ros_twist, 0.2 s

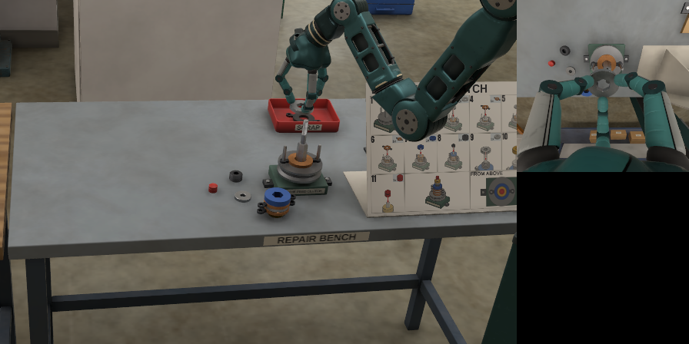R 492 -37 217, 1 -1 -100, -96 -28 -1, 38, tips 0 -25 151, 25 14 152, -24 14 152. Base. Camera -338 1473 1087, 44 -72 -53, -82 -57 9

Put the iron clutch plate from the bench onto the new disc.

twist: {linear: {x: -0.052, y: -0.002, z: -0.065}, angular: {x: 0.00, y: 0.00, z: 0.00}}
gripper: {position: 0.023}
thumb: {thumb_x: 0.000, thumb_y: 0.010, thumb_z: -0.005}
index: {index_x: -0.010, index_y: -0.005, index_z: -0.010}
middle: {middle_x: 0.005, middle_y: -0.005, middle_z: -0.010}
cmd_vel: {linear: {x: 0.000, y: 0.000}, angular: {z: 0.00}}
